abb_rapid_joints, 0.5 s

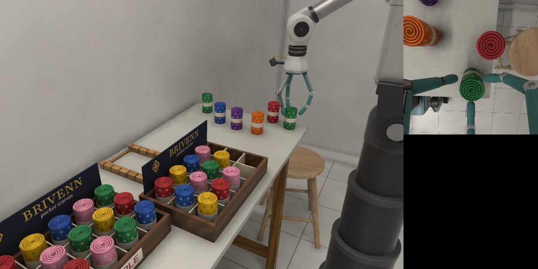R joints 81 87 -115 108 -102 58 -39, 321 -437 72, -1 0 -100, -45 -89 0, 54, tips 0 -33 199, 29 17 200, -29 17 200. Torso joints 492. Base. Camera 28 640 531, 48 -75 -46, -85 -53 -2
MoveAbsJ [80.7,87.4,-114.7,108.0,-102.5,58.3,-38.6], vmax, fine, tool0;
g_MoveTo 53.7;
Set_thumb [0.0,-32.7,199.0];
Set_index [28.7,16.8,199.8];
Set_middle [-29.1,17.1,199.7];
Set_torso [491.9];
Set_base [0.0,0.0,0.0];

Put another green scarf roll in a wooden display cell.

MoveAbsJ [80.2,87.2,-114.9,107.8,-102.7,57.5,-38.4], vmax, fine, tool0;
g_MoveTo 45.2;
Set_thumb [0.0,-28.7,200.0];
Set_index [23.7,13.8,199.8];
Set_middle [-25.1,14.1,199.7];
Set_base [0.1,-0.2,0.0];
